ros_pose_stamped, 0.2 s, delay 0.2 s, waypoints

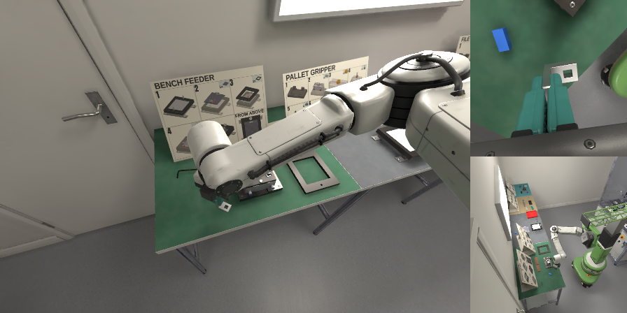R 744 127 98, 1 0 -100, -73 -68 -1, 7. Base. Head -22 50. Camera 514 167 567, 59 -23 -77, -37 -93 0
pose: {position: {x: 0.7444, y: 0.1270, z: 0.0979}, orientation: {x: -0.917, y: 0.399, z: -0.002, w: 0.002}}
gripper: {position: 0.0069}
base: {forward: 0.0000, left: 0.0000, turn_left: 0.000}
head: {pan: -0.377, tilt: 0.881}

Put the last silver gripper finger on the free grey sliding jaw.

pose: {position: {x: 0.7445, y: 0.1248, z: 0.1461}, orientation: {x: -0.920, y: 0.392, z: -0.001, w: 0.001}}
gripper: {position: 0.0000}
base: {forward: -0.0001, left: 0.0003, turn_left: 0.000}
head: {pan: -0.379, tilt: 0.879}
